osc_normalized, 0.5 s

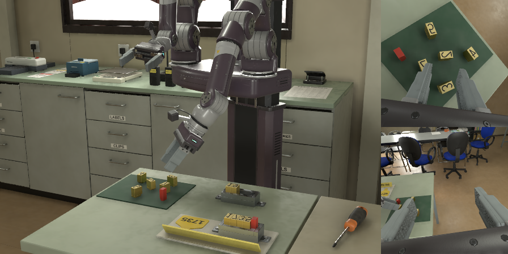R 390 -78 325, 91 30 -29, 35 -93 12, 94. L 520 237 79, 46 -39 -80, -47 -87 15, 41. Base. Camera 1439 1326 578, -66 -71 -26, -73 68 -1

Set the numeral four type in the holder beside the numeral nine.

[0.000, 0.000, 0.000, 0.000, 0.000, 0.000, -1.00, 0.054, -0.184, -0.008, -0.092, -0.235, -0.517, 0.13, 0.000, 0.000, 0.000]
